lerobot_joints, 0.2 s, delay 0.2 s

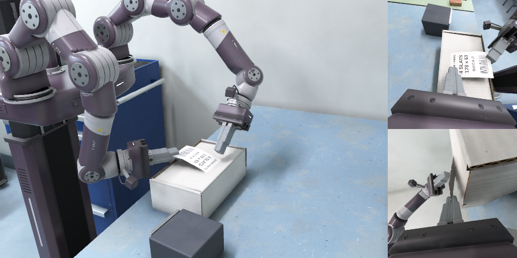R joints 2 52 74 76 -47 -104 -105, 395 -45 113, 73 68 -1, -1 0 -100, 0. L joints -4 53 32 56 -126 -60 -136, 514 2 126, -14 -69 -71, -98 21 -1, 0. Torso joints 780. Base. Camera 852 -823 571, -41 82 -40, 90 43 -5
{"right_j1.pos": 2.2, "right_j2.pos": 51.7, "right_j3.pos": 73.7, "right_j4.pos": 75.6, "right_j5.pos": -46.7, "right_j6.pos": -104.1, "right_j7.pos": -104.8, "right_grip.pos": 0, "left_j1.pos": -3.7, "left_j2.pos": 53.4, "left_j3.pos": 32.4, "left_j4.pos": 55.6, "left_j5.pos": -126.4, "left_j6.pos": -60.4, "left_j7.pos": -135.5, "left_grip.pos": 0, "t1.pos": 780.1, "forward.pos": 0.0, "left.pos": 0.0, "turn_left.pos": 0.0}

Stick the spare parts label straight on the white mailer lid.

{"right_j1.pos": 2.2, "right_j2.pos": 51.7, "right_j3.pos": 73.6, "right_j4.pos": 75.6, "right_j5.pos": -46.7, "right_j6.pos": -104.1, "right_j7.pos": -104.8, "right_grip.pos": 0, "left_j1.pos": 0.7, "left_j2.pos": 56.7, "left_j3.pos": 31.6, "left_j4.pos": 53.4, "left_j5.pos": -128.9, "left_j6.pos": -62.5, "left_j7.pos": -137.7, "left_grip.pos": 0, "t1.pos": 780.2, "forward.pos": 0.0, "left.pos": 0.0, "turn_left.pos": 0.0}
